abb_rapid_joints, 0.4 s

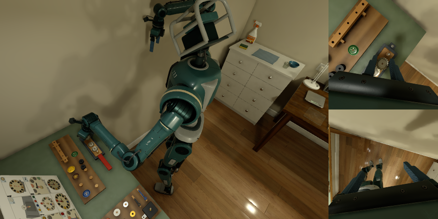R joints -3 133 28 122 133 -81 42, 328 -267 1274, 8 -2 -100, 0 -100 2, 110. L joints 29 38 -30 91 -141 79 21, 541 297 913, 36 -3 -93, -6 -100 0, 34. Torso joints 508. Base. Camera 31 741 1810, 11 -67 -73, -95 -28 11
T_ROB_R: MoveAbsJ [-2.5,132.6,27.5,122.3,133.3,-81.2,42.1], vmax, fine, tool0;
T_ROB_R: g_MoveTo 110.0;
T_ROB_L: MoveAbsJ [29.1,38.0,-30.3,90.8,-141.4,79.0,20.8], vmax, fine, tool0;
T_ROB_L: g_MoveTo 34.1;
Set_torso [508.2];
Set_base [0.0,0.0,0.0];

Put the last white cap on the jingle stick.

T_ROB_L: MoveAbsJ [28.8,37.6,-30.7,89.3,-141.8,77.6,20.4], vmax, fine, tool0;
T_ROB_L: g_MoveTo 32.0;
